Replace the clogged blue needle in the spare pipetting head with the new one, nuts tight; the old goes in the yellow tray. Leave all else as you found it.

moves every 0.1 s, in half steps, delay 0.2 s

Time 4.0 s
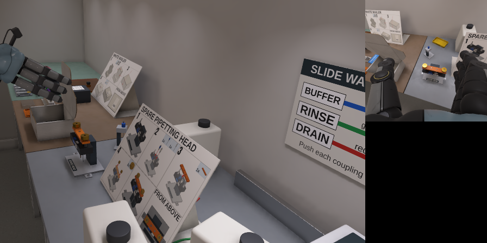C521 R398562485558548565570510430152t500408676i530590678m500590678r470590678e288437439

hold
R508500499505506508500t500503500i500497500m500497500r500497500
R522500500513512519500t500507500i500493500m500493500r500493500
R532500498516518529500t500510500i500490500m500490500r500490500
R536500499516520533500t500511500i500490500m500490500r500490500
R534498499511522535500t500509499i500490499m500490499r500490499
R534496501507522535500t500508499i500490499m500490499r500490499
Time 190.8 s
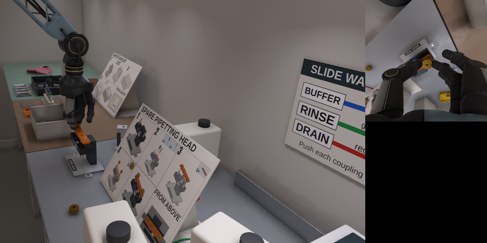C521 R412606507500600500528500596021t500479676i530547678m500523678r470546678e338459463

R502500502498604500500
R502500502498604500500t500501499
R504500502498604500500
R502500500498602500500t500503498
R498500500498602500500t500507497
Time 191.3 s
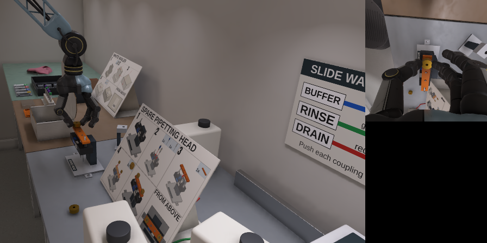C521 R412606508500600501593500537022t500477677i530547678m500522678r470546678e334459472

R498500500498602500500t500512496
R498500500498604500500t500515495
R498500500498604498500
R498500500500604498500
R500500500500602500500
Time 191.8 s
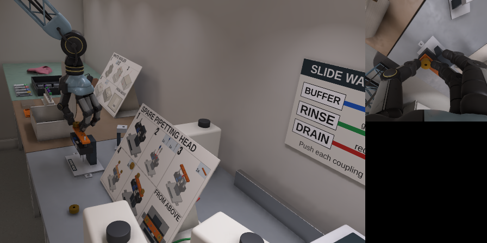C521 R413606508500600500587500450022t500476676i530547678m500521677r470546678e330460482

R500500500500602500500t500505499
R500500500498602500500t500507499
R500500500498604500500t500509499
R500502502498604500500t500512497
R500502502498602500500t500515496
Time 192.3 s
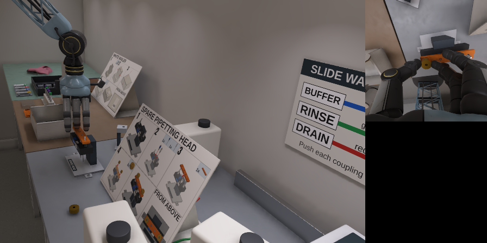C521 R413606508500600500515500401022t500476677i530547678m500521678r470546678e326462492

R500502500498602500500t500516494
R500502500498602500500
R500502500498604500500
R500500498498604500500t500502498
R500500498500604500500t500503498
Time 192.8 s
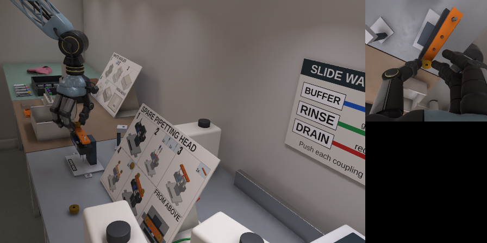C521 R413606508500600500432500427021t500478677i530547678m500523678r470546678e321466503

R500502500500602500500t500504497
R502500500500578500500t500507496
R502500500498538500500t500511496
Rt500513496
hold
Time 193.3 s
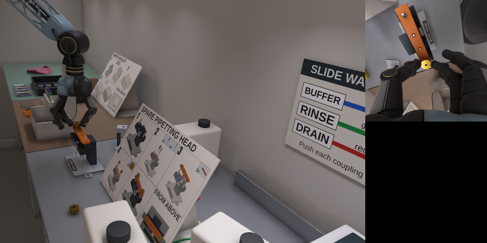C521 R413606508499600500400499498022t500476676i530547678m500521677r470546678e318471512

R502500500t500504500
R502500500500500500500t500491500m500510500
Rt500484499m500511499
Rt500482498
Rt500491499m500508500
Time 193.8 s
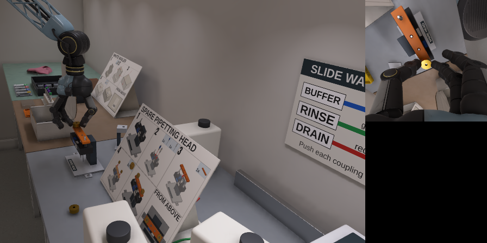C521 R413606508499600500400499499027t500474676i530547678m500524677r470546678e318471512

Rt500501500m500502501
Rt500505501m500499501
Rt500505501
hold
hold
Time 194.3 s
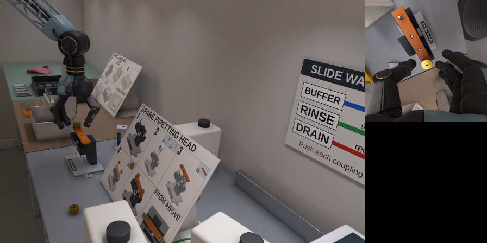C521 R413606508499600500400499498045t500464675i530547678m500533677r470546678e318471512

hold
R500498500500460500500
R500498500502420500500
R500496500502398500500
R500496500502396500500
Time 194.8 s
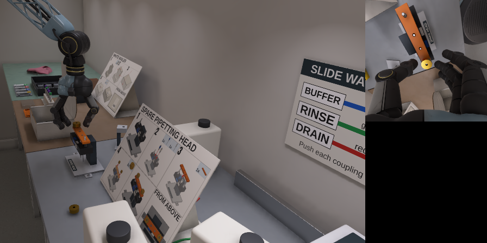C521 R413606508499600500402499481041t500467676i530547678m500531678r470546678e318471511

R498496502500396500500
R500498500500398500500
R498500500502398500500
R500500500502398500500
R498498500502396500500
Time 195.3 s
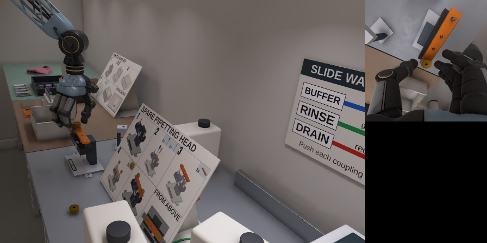C521 R413605508500600499462499408041t500467676i530547678m500531678r470546678e323464498

R498498500500396500500
R498498500502398500500
R498500498502398502500
R500500498502398502500
R500500500500398500500
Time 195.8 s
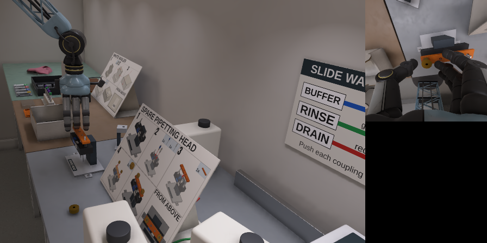C521 R413605508500600500549500413041t500467676i530547678m500531678r470546678e327461487

R500500500500398500500
R498500498502396500500
R500500498502396500500
R500498498502398500500
R500498500500398500500
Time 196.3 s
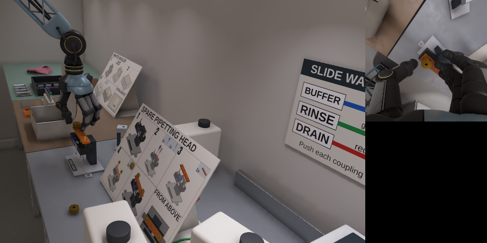C521 R413605508501600500599499484041t500467676i530547678m500531678r470546678e332459477

R500500498500398500500
R500500498500398502500
R500500498502398502500
R502500500502398502500
R500500498502396500500
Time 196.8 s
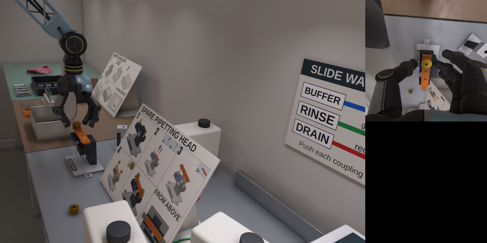C521 R413605507500600500574500567041t500467676i530547678m500531678r470546678e336459467

R500498500500396500500
R500500500500398500500
R502500500500398500500
R502500500502398500500
R500500500502398500500
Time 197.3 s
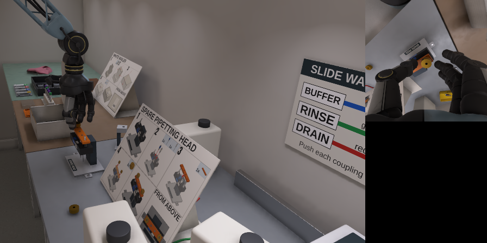C521 R413605507500600500493500600041t500467676i530547678m500531678r470546678e341460458

R500500500500398500500
R500500500500396500500
R502500500500396502500
R502500500500398502500
R502500500502398500500
